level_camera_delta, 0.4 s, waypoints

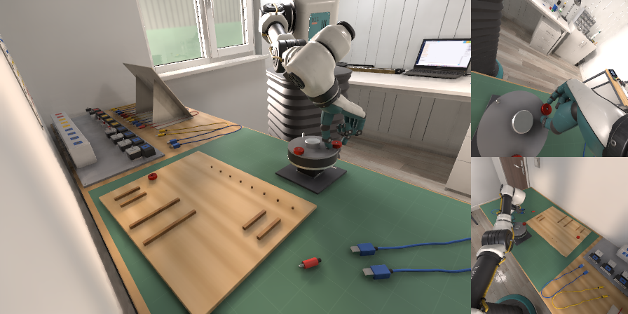R 232 281 553, 0 100 0, 94 -1 34, 17, tips 14 25 124, 15 70 126, 7 44 74, -10 41 66, -21 39 59. Base. Camera 387, -4 48 88, 100 9 0

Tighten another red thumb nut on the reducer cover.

R500500500500503501494t500504501i500494500m500500500r500500499l500500500 B500500500
